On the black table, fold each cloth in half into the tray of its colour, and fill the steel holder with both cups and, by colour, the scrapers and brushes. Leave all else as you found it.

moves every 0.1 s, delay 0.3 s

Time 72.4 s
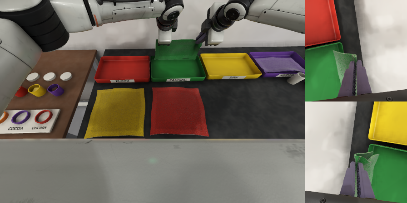C560 R558580387499576565502566424006e609526287 L510580386499576565499435576004e446523304 E500560

R500506501 L500506501501499500500
R500510502501500500500 L500510502
R500513502 L500513502501500500500
R501514499e501502499 L500514500
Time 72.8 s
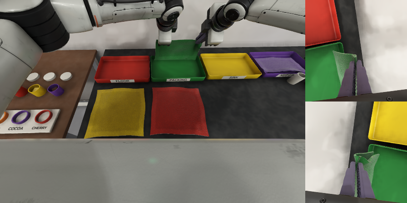C560 R558581387499576566502566424006e609526287 L510581386499576566499434576004e446524305 E500560

R500514496 L499514496
R500512492 L500512492499500500500e496502500
R500511489498500500500 L500511489498500500500e496499500
R501511487497500500500 L500511487498500500500
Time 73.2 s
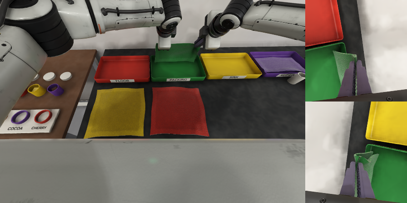C560 R558586387499575566502566425006e609527287 L510586386499575566499434575004e446526305 E500560

R501512485497500500500 L500511486498500500500
R501511486497500500500 L500510486497500500500
R500510486 L500510486497500500500
R500510486498500500500 L500510486497500500500
